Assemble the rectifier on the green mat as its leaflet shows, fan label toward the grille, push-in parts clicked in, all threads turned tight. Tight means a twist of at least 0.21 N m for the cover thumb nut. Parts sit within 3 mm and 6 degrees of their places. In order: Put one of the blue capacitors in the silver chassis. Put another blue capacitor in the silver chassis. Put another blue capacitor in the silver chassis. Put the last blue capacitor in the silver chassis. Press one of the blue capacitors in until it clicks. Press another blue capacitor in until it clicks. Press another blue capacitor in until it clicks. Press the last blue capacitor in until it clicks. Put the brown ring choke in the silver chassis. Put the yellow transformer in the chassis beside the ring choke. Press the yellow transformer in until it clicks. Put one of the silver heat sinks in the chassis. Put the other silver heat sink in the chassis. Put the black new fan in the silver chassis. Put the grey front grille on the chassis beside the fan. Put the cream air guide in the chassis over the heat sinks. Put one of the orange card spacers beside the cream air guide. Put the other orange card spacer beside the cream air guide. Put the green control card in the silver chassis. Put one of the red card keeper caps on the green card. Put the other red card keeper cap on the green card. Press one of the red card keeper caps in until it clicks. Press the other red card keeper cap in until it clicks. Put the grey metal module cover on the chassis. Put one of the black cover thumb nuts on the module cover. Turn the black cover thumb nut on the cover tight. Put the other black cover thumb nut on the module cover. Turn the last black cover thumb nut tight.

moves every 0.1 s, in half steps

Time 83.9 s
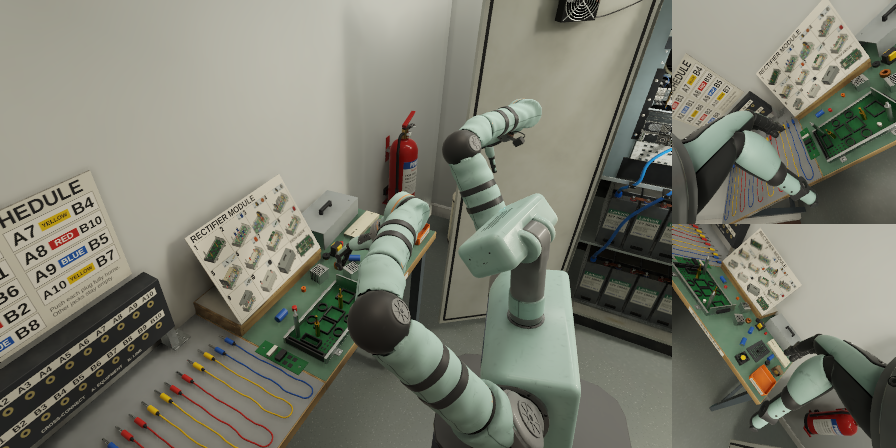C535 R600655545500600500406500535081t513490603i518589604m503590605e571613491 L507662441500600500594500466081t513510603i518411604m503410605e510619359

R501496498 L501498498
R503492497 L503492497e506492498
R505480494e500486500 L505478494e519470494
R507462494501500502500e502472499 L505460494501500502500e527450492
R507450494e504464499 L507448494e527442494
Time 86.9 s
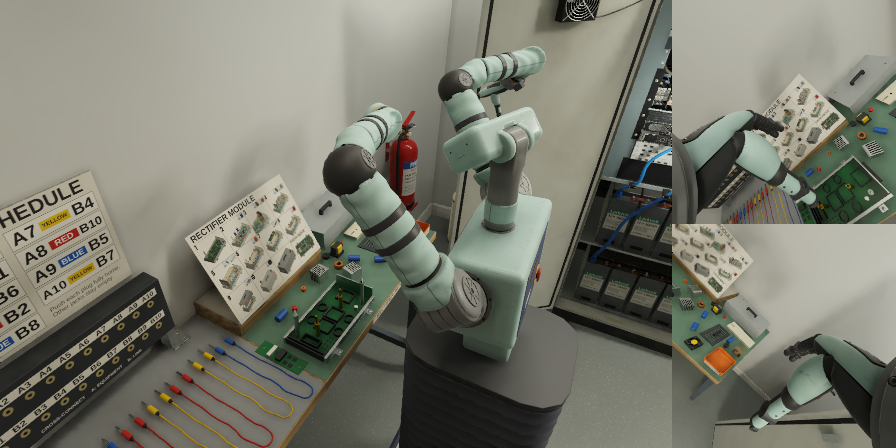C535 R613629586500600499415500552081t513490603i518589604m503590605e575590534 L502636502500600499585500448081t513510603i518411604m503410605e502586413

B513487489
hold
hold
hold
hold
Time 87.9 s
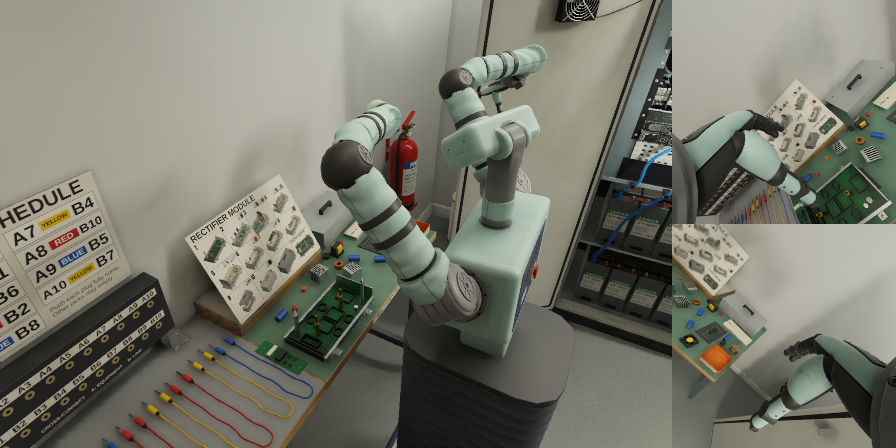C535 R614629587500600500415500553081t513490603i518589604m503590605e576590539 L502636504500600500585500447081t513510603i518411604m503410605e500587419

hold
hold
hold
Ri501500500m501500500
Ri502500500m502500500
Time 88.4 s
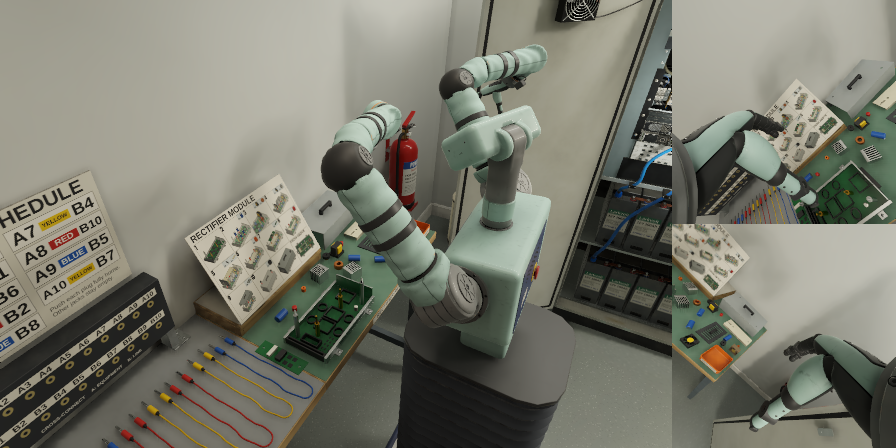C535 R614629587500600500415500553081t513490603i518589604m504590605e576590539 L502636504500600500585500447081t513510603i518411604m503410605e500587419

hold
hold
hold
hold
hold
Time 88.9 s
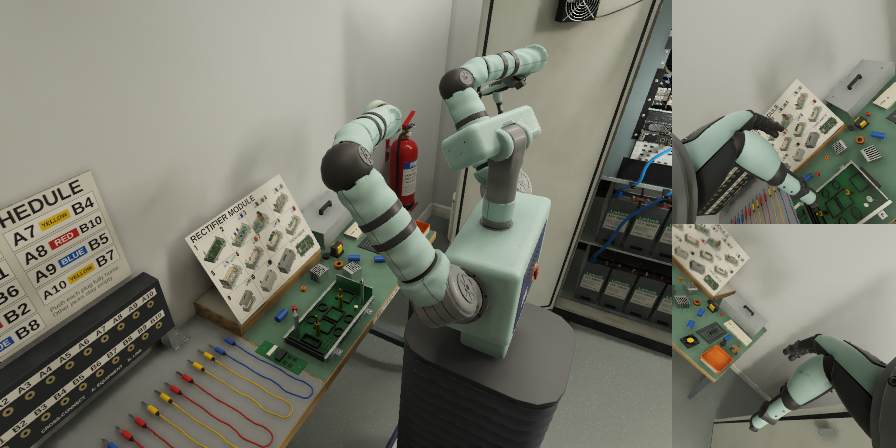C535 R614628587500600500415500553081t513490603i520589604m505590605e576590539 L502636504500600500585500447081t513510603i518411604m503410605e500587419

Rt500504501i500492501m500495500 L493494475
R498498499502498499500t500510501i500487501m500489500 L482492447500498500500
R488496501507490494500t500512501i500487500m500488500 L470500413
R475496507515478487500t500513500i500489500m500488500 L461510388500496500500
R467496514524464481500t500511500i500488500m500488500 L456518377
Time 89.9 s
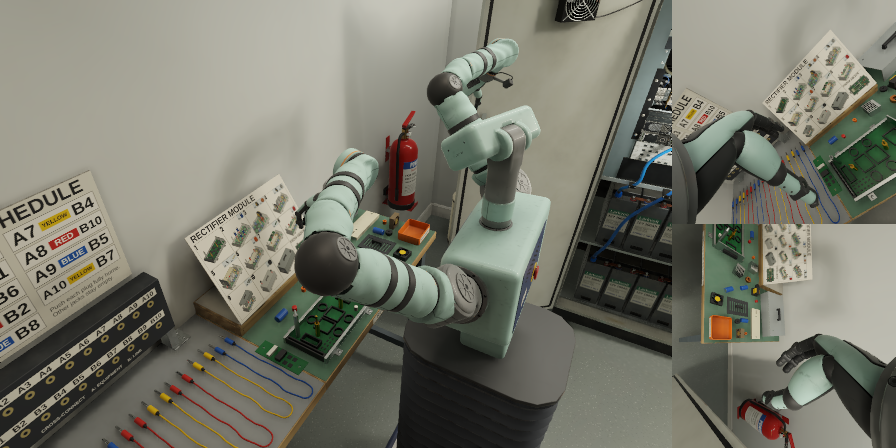C535 R601626597520588543403525494037t513514605i520563605m505563605e567590532 L483644452500600501588501453081t513510603i518411604m503410605e492599369

R453478512523440466500t501513498i500493499m500493498 L458522377498494501500
R449480511520440467500t500503500i500498500m500498500 L458522377498494501500
R446484509518440468500t500499500i500502500m500501500 L457520379498494501500
R443488510516438468500 L457520381498492501500
R441494511513438467500 L460520383
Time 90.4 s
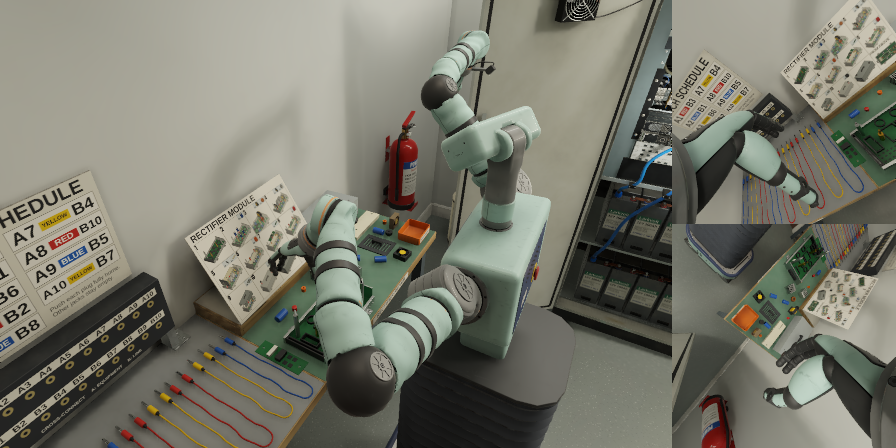C535 R585621601512573568434557451033t513517604i520562605m505562605e561590523 L472650419500600501591501458081t513510603i518411604m503410605e503623339

R438500510511438468500 L460518383498494499500e565590437
R436506510509438468500t500499500 L461518386498494499500e561586453
R434512511505438467500 L463518394498496501500
R432520509503436468500 L468514411
R434526509503436468500 L477508434496498501500
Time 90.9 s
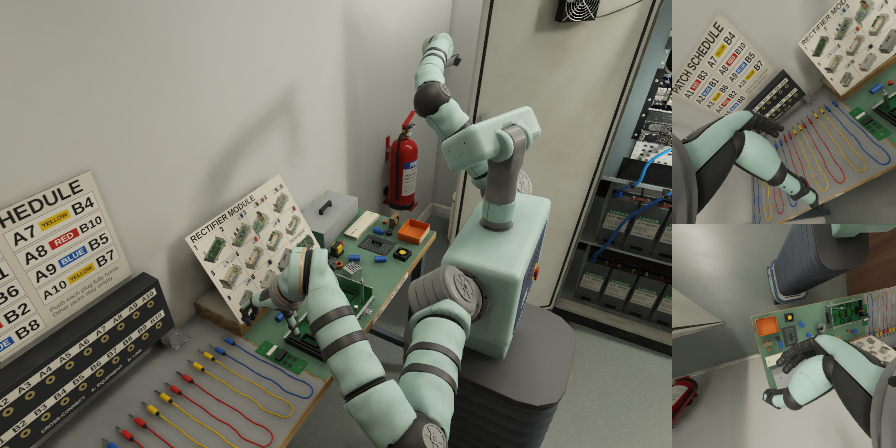C535 R565625603491567573492573432034t513516604i520563605m505562605e556592519 L462656391500600501592500461081t513510603i518411604m503410605e519644327

R434532511501436468500 L490504465
R436538510497436470500 L499498490
R438546508495436468500
R440554507495438468500
R442560507493438469500
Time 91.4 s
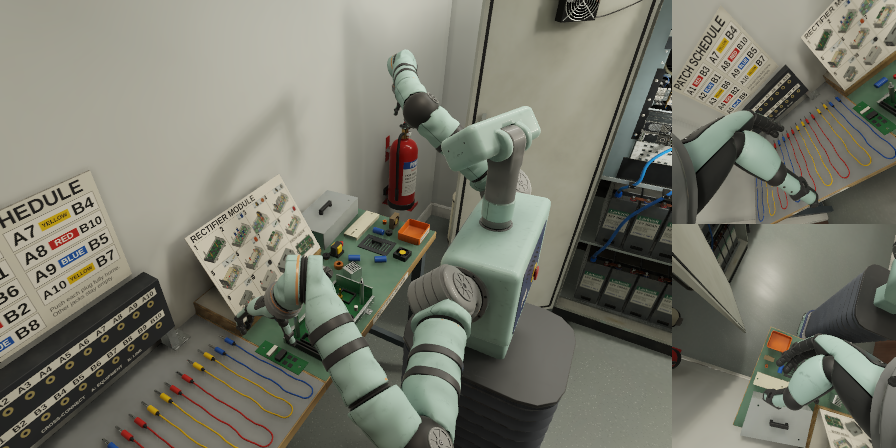C535 R546639605472576559554563444034t513516604i520563605m505562605e550599519 L461656388500600500592500462081t513510603i518411604m503410605e522646326

R443566506491438469500e481530514
R447572505489438468500e480536516
R451580504485438469500e468558518
R457588502483438470500e458578514
R461594501483438470500
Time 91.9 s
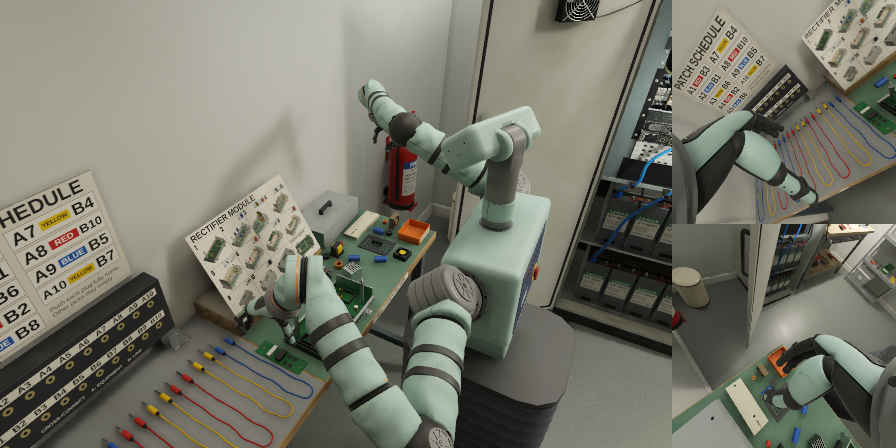C535 R531662605471591529592534484034t513516604i520563605m505562605e542613523 L461656388500600500592500462081t513510603i518411604m503410605e522646326

R466602497481438470500
R471604494479440471500
R479610492476442469500
R487616491476442469500
R493618490475442470500e485586506
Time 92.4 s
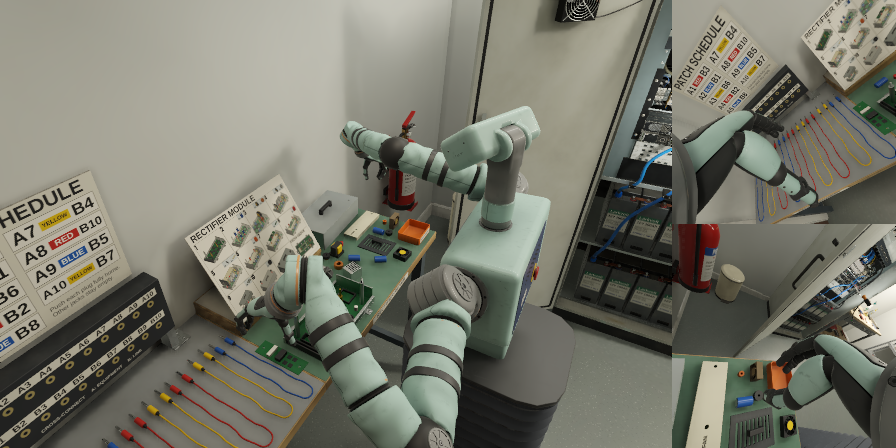C535 R525694601494600496594507535034t513516604i520563605m505562605e536631527 L461656388500600500592500462081t513510603i518411604m503410605e522646326

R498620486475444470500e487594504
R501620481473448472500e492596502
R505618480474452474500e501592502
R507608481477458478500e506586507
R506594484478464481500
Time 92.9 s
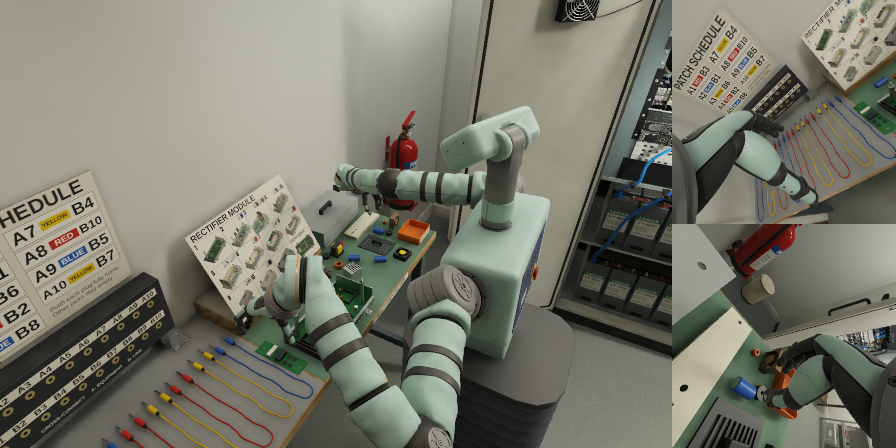C535 R526726596526594477569499572034t513516604i520563605m505562605e535657528 L461656388500600500592500462081t513510603i518411604m503410605e522646326

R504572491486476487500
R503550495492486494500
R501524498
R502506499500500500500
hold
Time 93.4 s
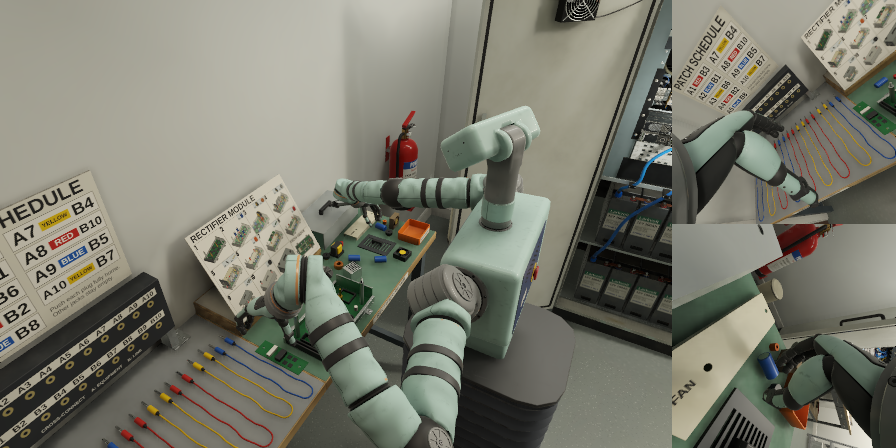C535 R526735594533591474562500579034t513516604i520563605m505562605e538666531 L461656388500600500592500462081t513510603i518411604m503410605e522646326

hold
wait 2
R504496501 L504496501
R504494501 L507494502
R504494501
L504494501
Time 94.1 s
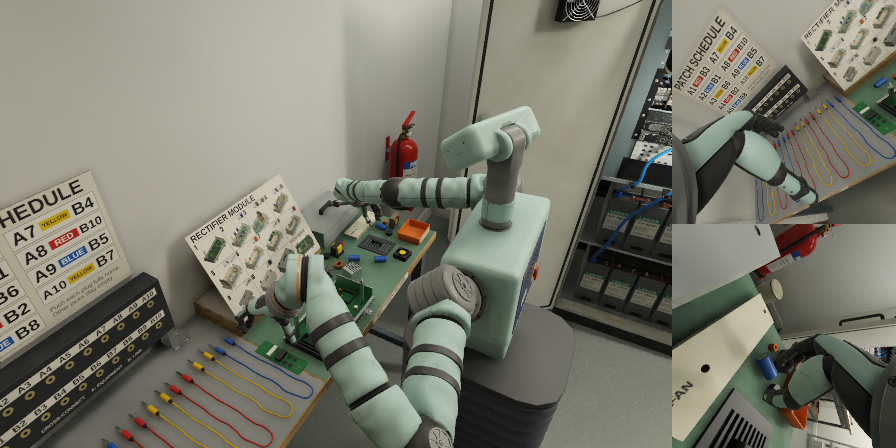C535 R526735595533591474562500579034t513516604i520563605m505562605e538666531 L461656388500600500592500462081t513510603i518411604m503410605e522646326

hold
hold
R508488514500502500500t500496500i500503500m500504500
R514482525500506500500t500492500i500508500m500508500
R514498525500506500500
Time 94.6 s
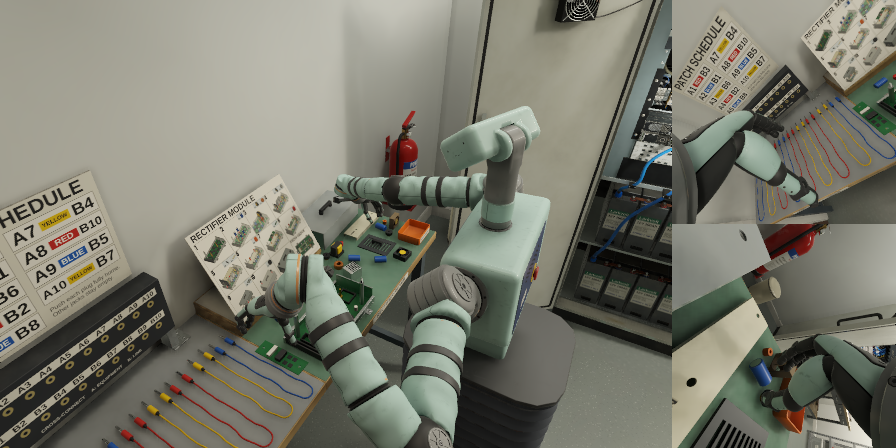C535 R528733598533591473564499577044t513511604i520568605m505568605e539665534 L461655388500600500592500462081t513510603i518411604m503410605e522645326

R509514518500504500500
R507512508m500502500
hold
hold
hold
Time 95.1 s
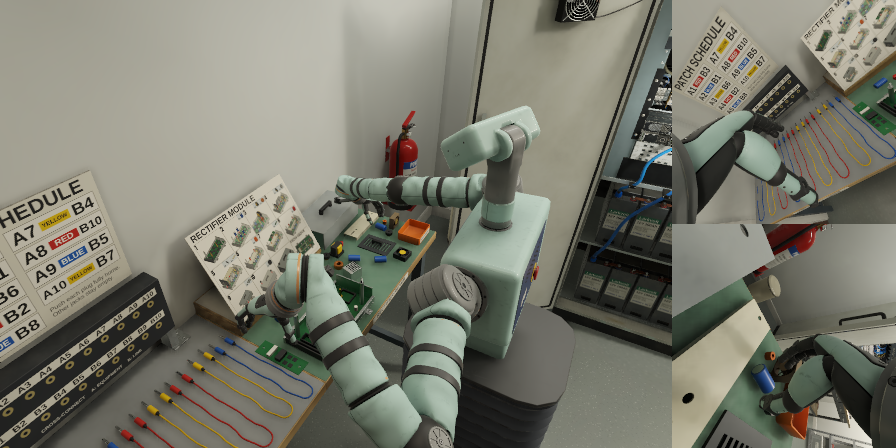C535 R528735600533591473565499576050t513508604i520571605m505571605e543669539 L461655388500600500592500462081t513510603i518411604m503410605e522645326

R504498499
R504502499
R507520496
R513536494499502502500
R512538492
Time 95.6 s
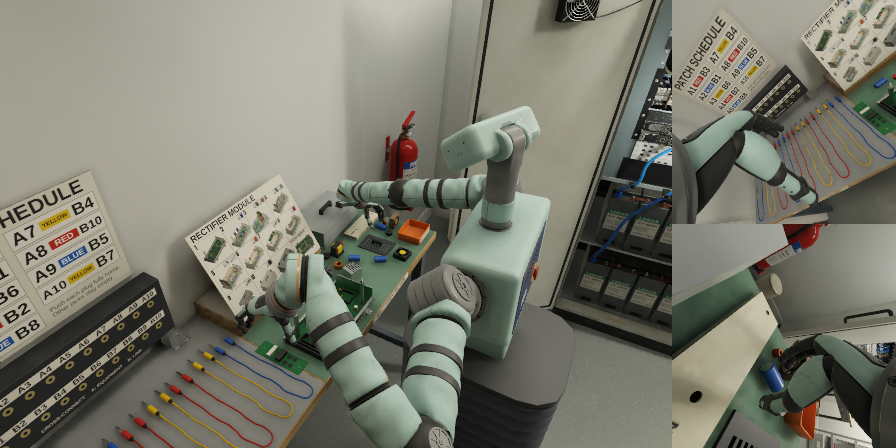C535 R529741599532591472566500575050t513508604i520571605m505571605e545671539 L461655388500600500592500462081t513510603i518411604m503410605e522645326

R510532493
R507516496
hold
R504498499
hold
Rt500503500i500497500m500497500
Rt500506500i500495500m500495500
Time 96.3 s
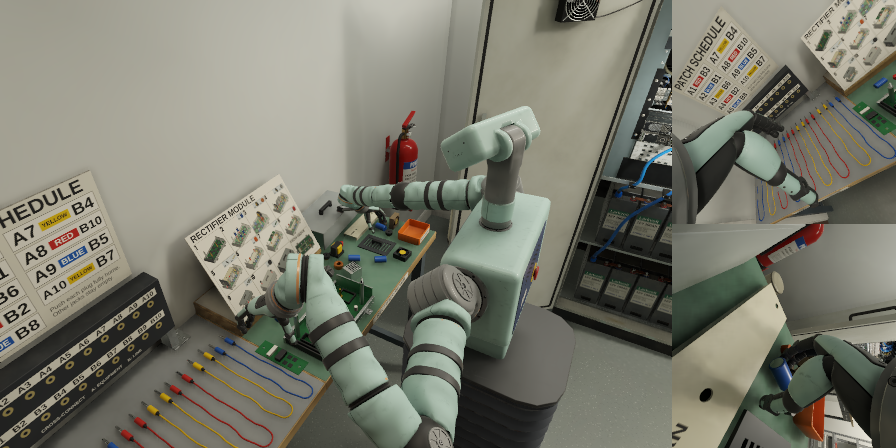C535 R530745598531591472566500575049t513509604i520570605m505570605e546674540 L461655388500600500592500462081t513510603i518411604m503410605e522645326

Ri500495500
Rt500505500i500495500m500495500
Rt500504500i500495500m500495500
Rt500504500i500495500m500495500
Rt500504500i500495500m500495500
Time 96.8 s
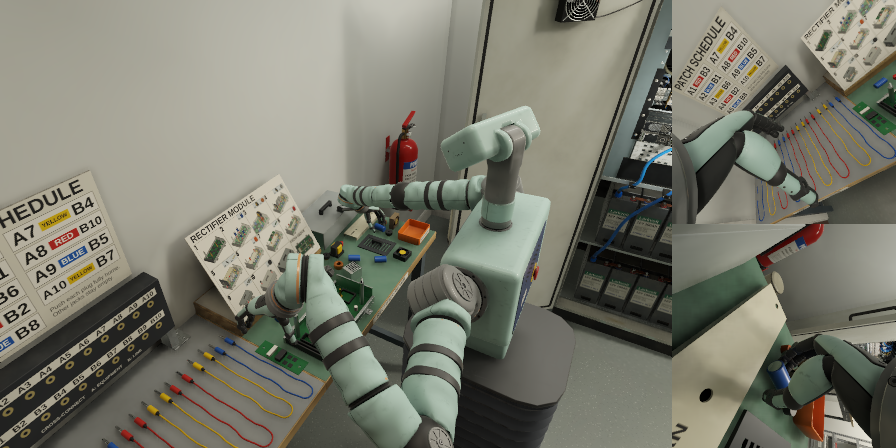C535 R530745598531591472566500575033t513516604i520562605m505562605e546674540 L461655388500600500592500462081t513510603i518411604m503410605e522645326

Rt500504500i500495500m500495500
Rt500504500i500495500m500495500
Rt500504500i500495500m500495500
Rt500504500i500495500m500495500
Rt500504500i500495500m500495500
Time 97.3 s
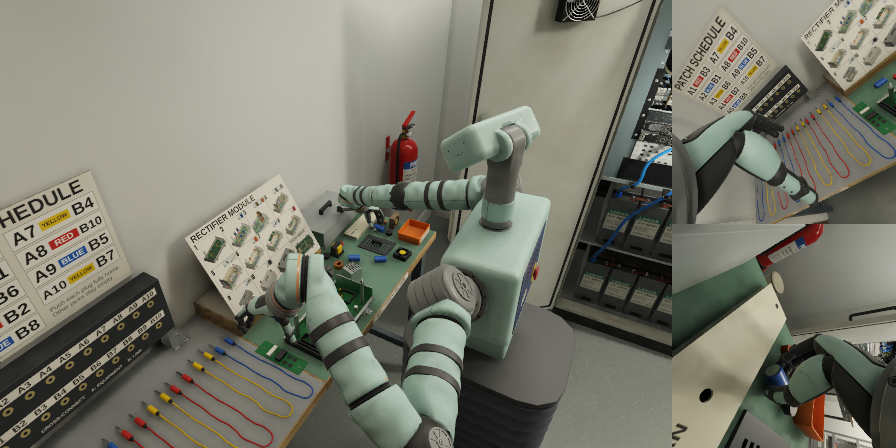C535 R530745598531591472566500575022t513521605i520555605m505555605e546674540 L461655388500600500592500462081t513510603i518411604m503410605e522645326

Rt500502500i500499500m500499500
Rt500506498i500498499m500498499
Rt500511497i499497498m500497498
Rt501512497i499495498m500495498
Ri499494499m500494498
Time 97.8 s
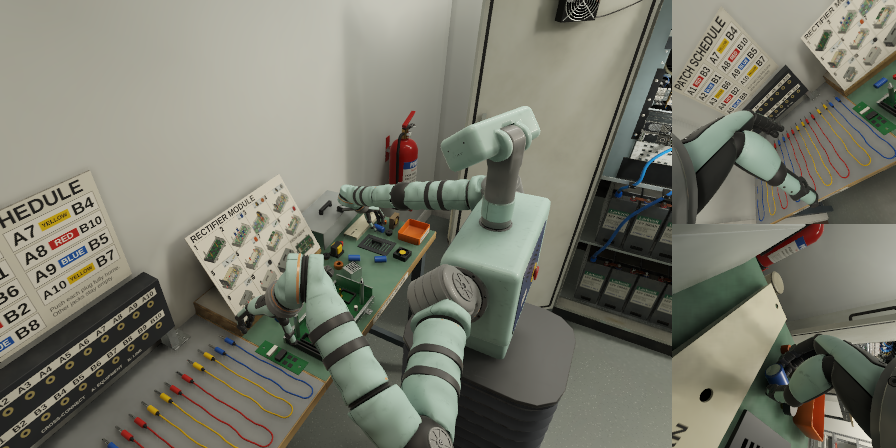C535 R530745598531591472566500575019t513523604i520554605m505555605e546674540 L461655388500600500592500462081t513510603i518411604m503410605e522645326

hold
hold
hold
hold
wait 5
Re500514492
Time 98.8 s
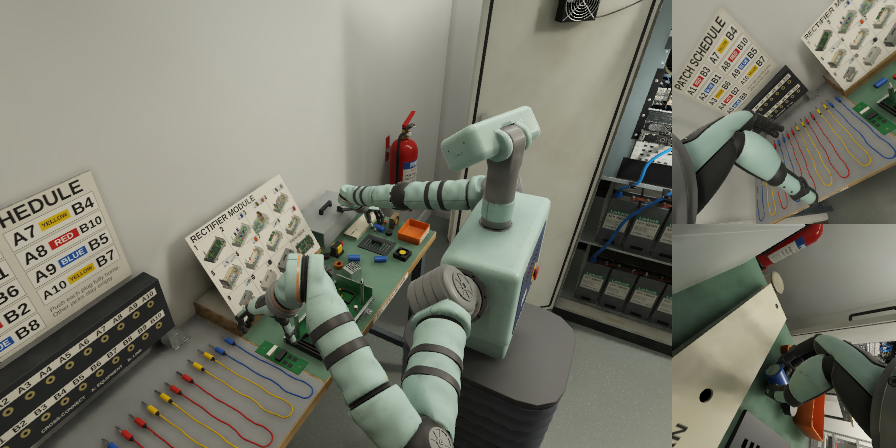C535 R530745598531591472566500575019t513523604i520554606m506554605e546674540 L461655388500600500592500462081t513510603i518411604m503410605e522645326

Re501520489
R503498497e505518494
Re508518498 Le496504501
R504498499
Re509518502
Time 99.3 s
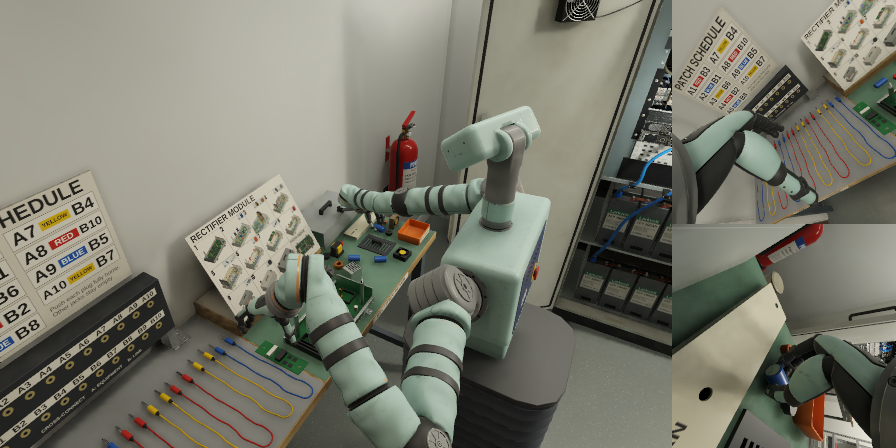C535 R530744598531591472566500575019t513523604i520554606m506554605e547679538 L461655388500600500592500462081t513510603i518411604m503410605e521646326

Re513520502
Re512516505
Re512514507
Re513512509
R507486502
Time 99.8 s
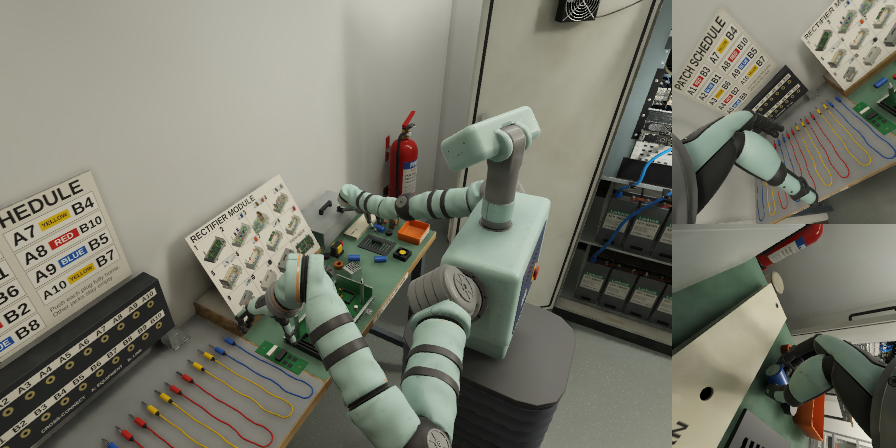C535 R530744598532591472566500575019t513523604i520554606m506554605e550684539 L461655388500600500592500462081t513510603i518411604m503410605e521646326

R513460509504502499500e499516484
R523434520510506497500
R540416536517510495500
R552406549521512494500
R554404555525514493500
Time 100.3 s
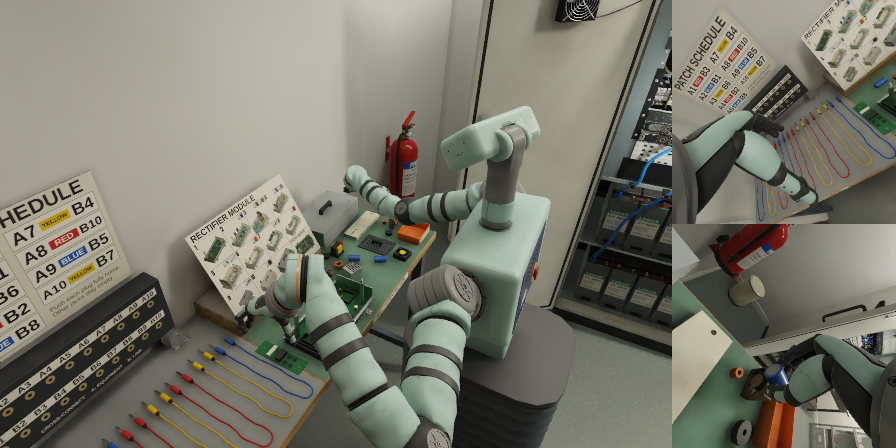C535 R539724608533593483571488569019t513523604i520554606m506554605e549686536 L461655388500600500592500462081t513510603i518411604m503410605e521646326

R553404560527514492500
R553404562527514492500
R549404561528514496500
R544400558532512497500
R537396554537510498500
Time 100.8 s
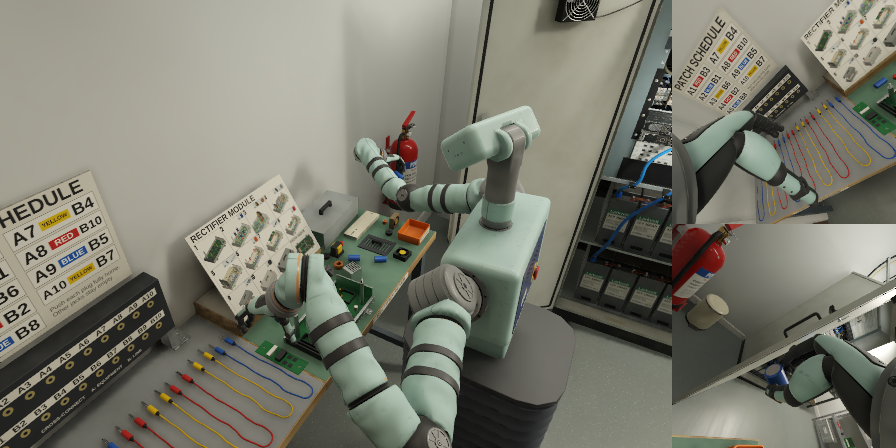C535 R552698625535593505578468553019t513523604i520554606m506554605e551679544 L461655388500600500592500462081t513510603i518411604m503410605e521646326

R527392548539508499500
R517390543546506501500e509476524
R500388537554504505500
R482392530559500508500
R460396520562492511500
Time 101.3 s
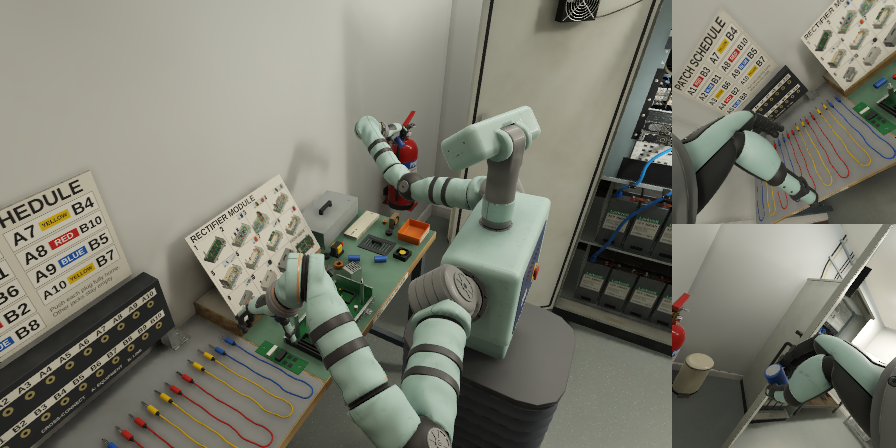C535 R551668637531583547582452530019t513523604i520554606m506554605e553672549 L461655388500600500592500462081t513510603i518411604m503410605e521646326

R442404507561486516500
R425414493555480517500
R415426479549476517500
R408438469540472517500
R405450459534468517500
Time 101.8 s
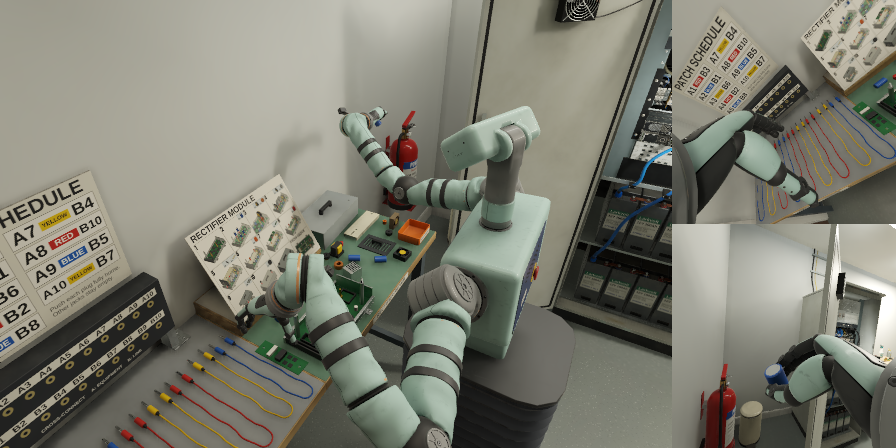C535 R527646633505555583585454526019t513523604i520554606m506554605e548672544 L461655388500600500592500462081t513510603i518411604m503410605e521646326

R404460449530468516500e485520471
R407470439526468517500e490524472
R410480435522466517500e496526478
R412488428517466514500e505526488
R415498423512466513500e510526497
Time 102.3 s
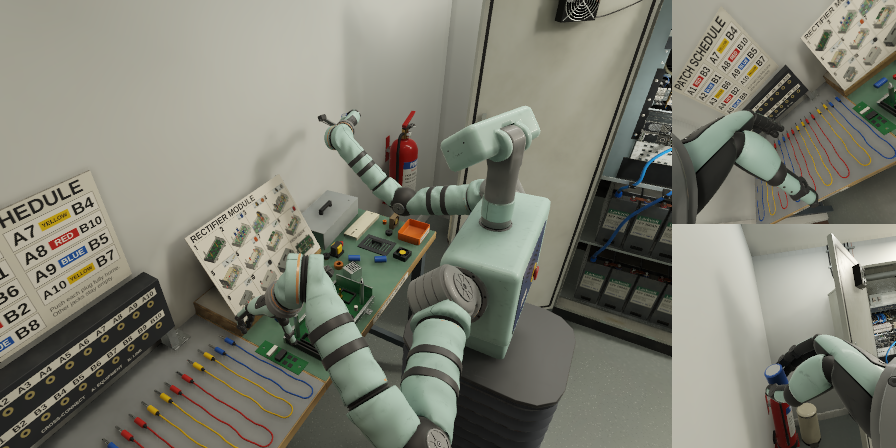C535 R499639615470535589581459543019t513523604i520554606m506554605e546678537 L461655388500600500592500462081t513510603i518411604m503410605e521646326

R420506419510466512500e507524494
R423510416507466510500e506522492
R429516412505466509500e510518497
R436522408502468508500e507518496
R442526407498468507500e506518492
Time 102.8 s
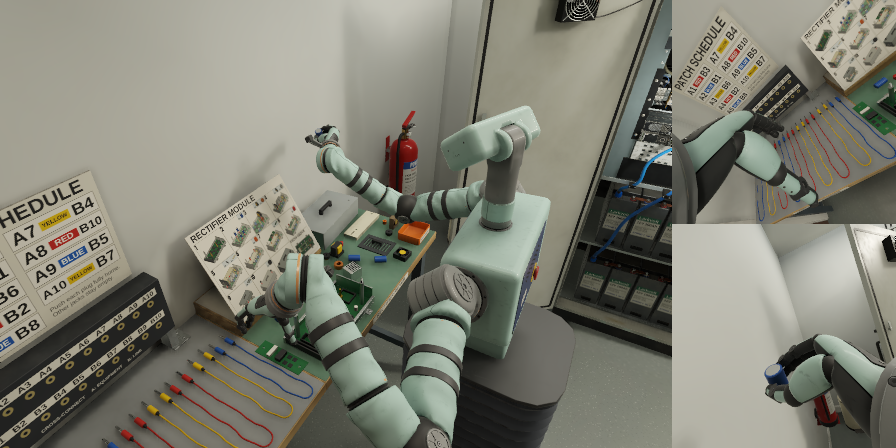C535 R478644589441526577567463564019t513523604i520554606m506554605e548684536 L461656388500600500592500462081t513510603i518411604m503410605e521646326

R445528404498468507500e505514496
R449532402497468505500e505512496
R454538401495470504500e505512496
R463542400492470502500e503514489
R469546401492470502500e504514491
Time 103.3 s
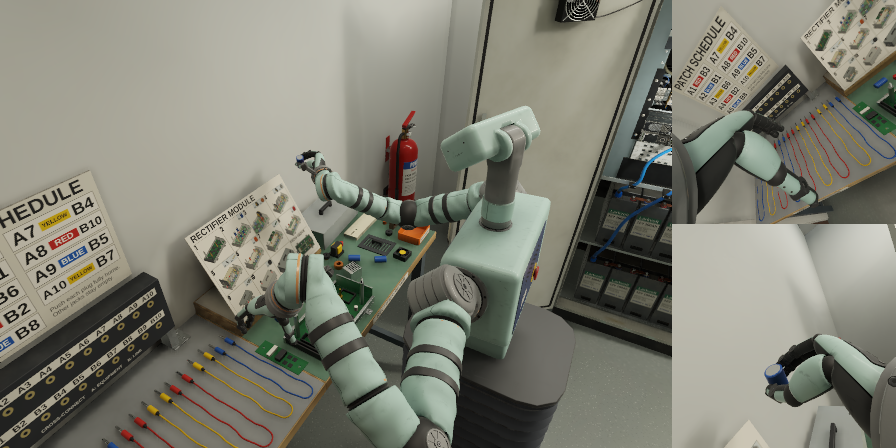C535 R464654561421525555547469582019t513523604i520554606m506554605e549688533 L461655388500600500592500462081t513510603i518411604m503410605e521646326

R473550400492472502500e503508497
R478556402490474501500e503510495
R483560405489474499500e501506498
R487566406491474496500e504512493
R494570408491476496500e505510494
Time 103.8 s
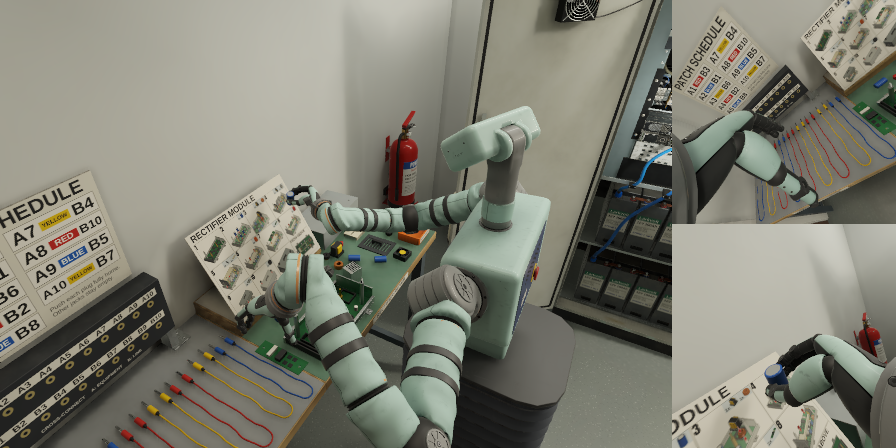C535 R457672532410529532525476594019t513523604i520554606m506554605e550691532 L461655388500600500592500462081t513510603i518411604m503410605e521646326

R501574410489476497500e507518490
R507580417488476495500e513532482
R512582419488478495500e518540476
R515584423488478495500
R517588424488478493500
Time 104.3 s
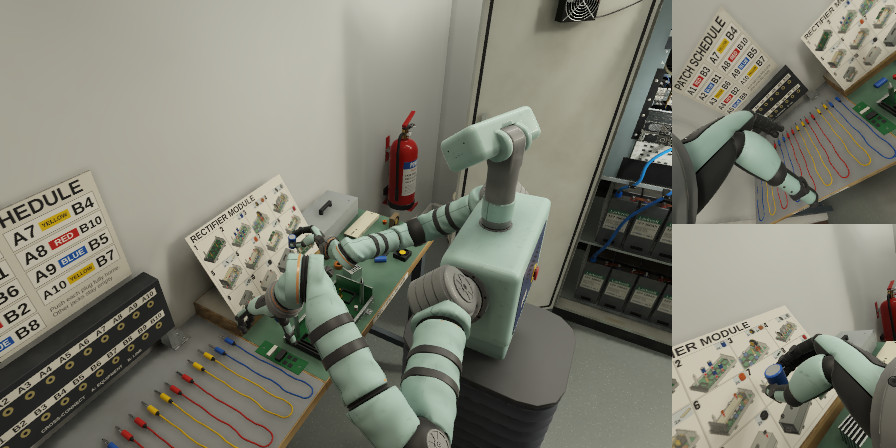C535 R459695508407535509504486599019t513523604i520554606m506554605e554700527 L461655388500600500592500462081t513510603i518411604m503410605e521646326

R522590427488478493500
R529590429488480493500e530536481
R534588432488482493500
R535588434488482493500
R532586439490482493500
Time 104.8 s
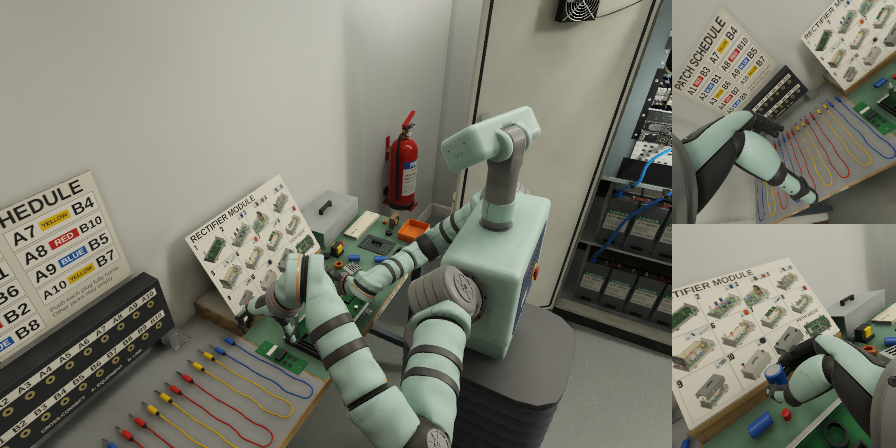C535 R467721488409540488486497599019t513523604i520554606m506554605e563710520 L461655388500600500592500462081t513510603i518411604m503410605e521646326

R530578445490484493500
R523566456492488494500
R514552471494492495500e507508490
R510534485
hold
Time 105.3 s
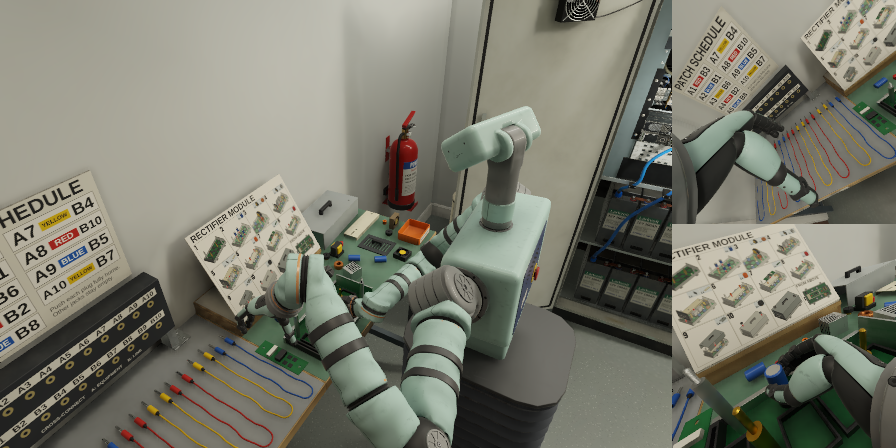C535 R472736479412543479478503597019t513523604i520554606m506554605e568715516 L461655388500600500592500462081t513510603i518411604m503410605e521646326

R504500501
hold
hold
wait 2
R501496502
hold
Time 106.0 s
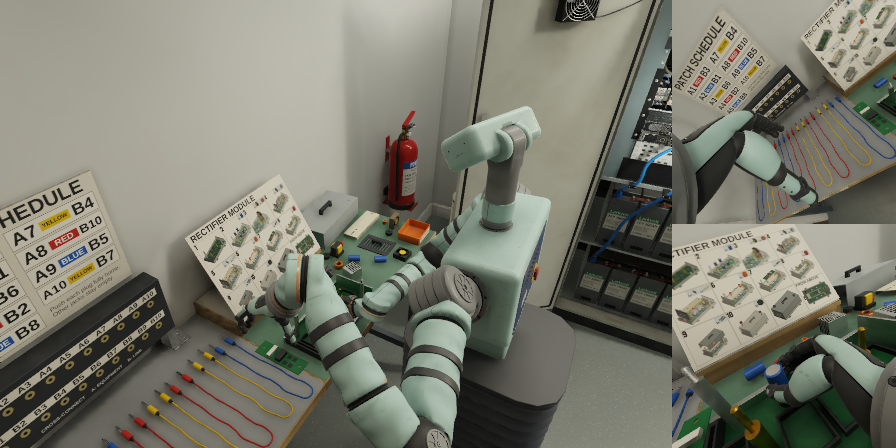C535 R472736479412543479478503597019t513523604i520554606m506554605e568715516 L461655388500600500592500462081t513510603i518411604m503410605e521646326

hold
hold
R502498501502500499500
R502500501506500500500
R502502501
R502504501
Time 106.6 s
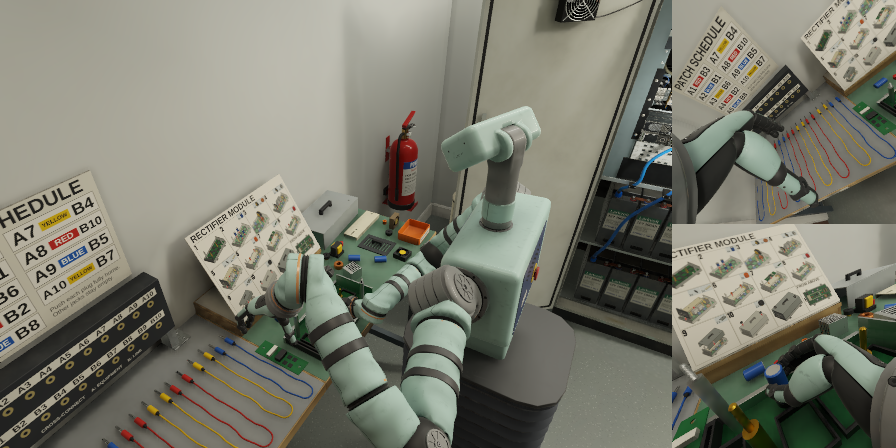C535 R471737479412544480478500598019t513523604i520554606m506554605e568715516 L461655388500600500592500462081t513510603i518411604m503410605e521646326

R502504501
R502504499
R504502499t502510498i500494498m499494497
hold
hold
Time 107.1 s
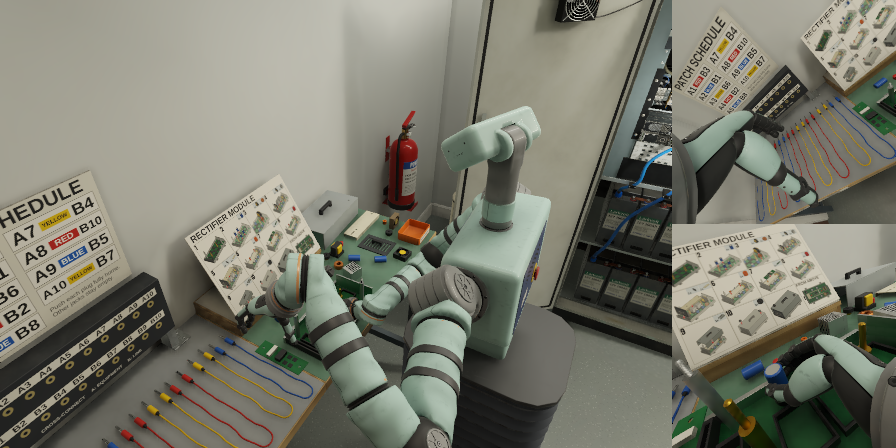C535 R471738479412543480478500598019t514523604i521554605m505555605e568715516 L461655388500600500592500462081t513510603i518411604m503410605e521646326

hold
hold
Li501500500m501500500
Li502500500
Lm502500500
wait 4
Rt500507499i499496499m500495499
Rt500502500i500498500m500498500
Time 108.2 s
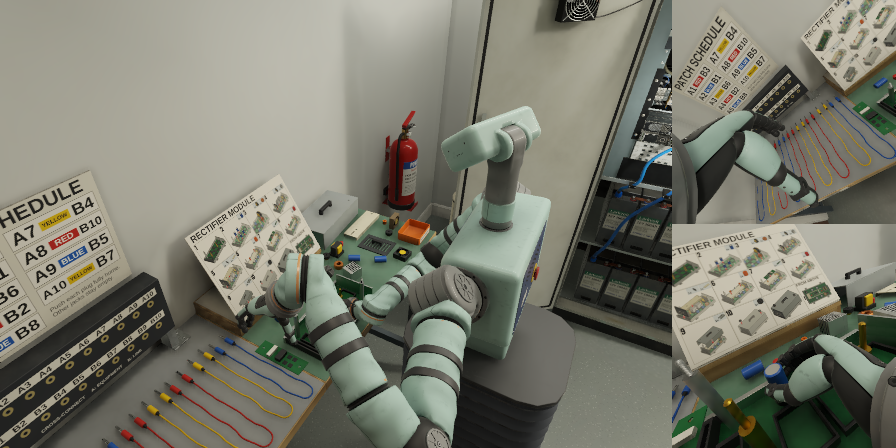C535 R471738479412543480478500598019t514523605i521554606m505555605e568715516 L461655388500600500592500462081t513510603i520411604m506411605e521646326

Rt500499500i500501500m500501500
Rt500499500i500501500
Rt500498500i500502500m500502500
Rt500498500i500502500m500502500
Rt500495500i500507500m500506500
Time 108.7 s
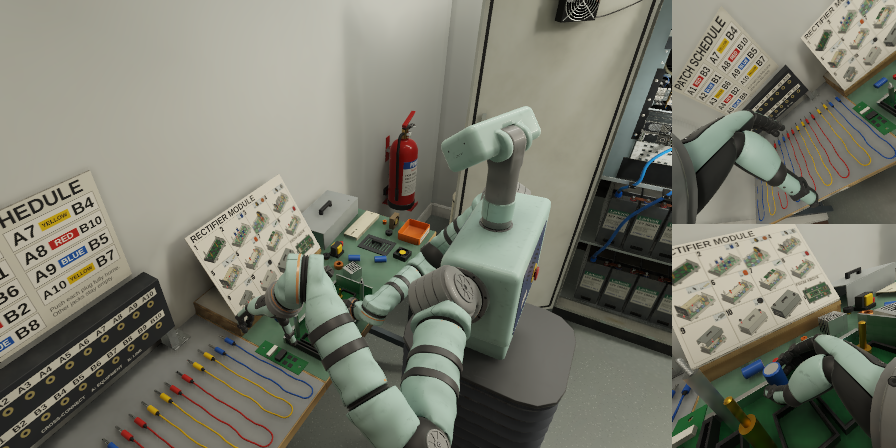C535 R471738479412544480478500598025t514520605i521557606m505558605e568715516 L461655388500600500592500462081t513510603i520411604m506411605e521646326

Rt499493500i499508500m500507500
Rm500506500
hold
hold
hold
R504494501
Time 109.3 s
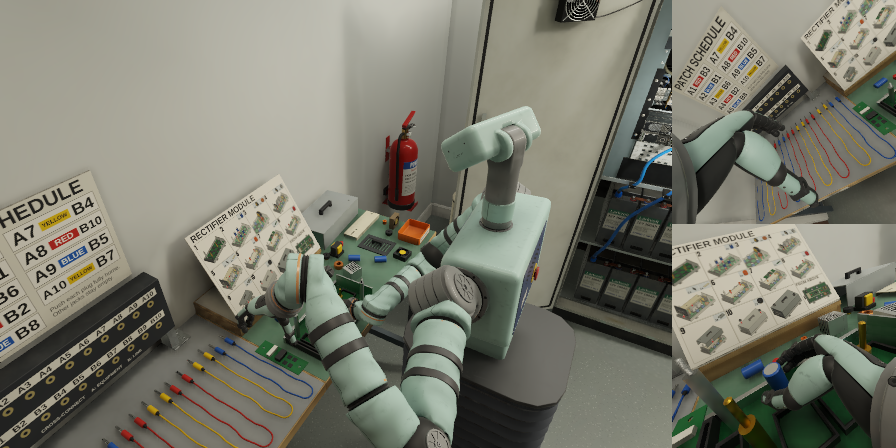C535 R472738479412544480478500598039t513514605i520564606m505565605e568715516 L461655388500600500592500462081t513510603i520411604m506411605e521646326

R516472504507500502500
R529448508518500505500
R529428506539500514500
R522416504558500521500
R515416502567502522500
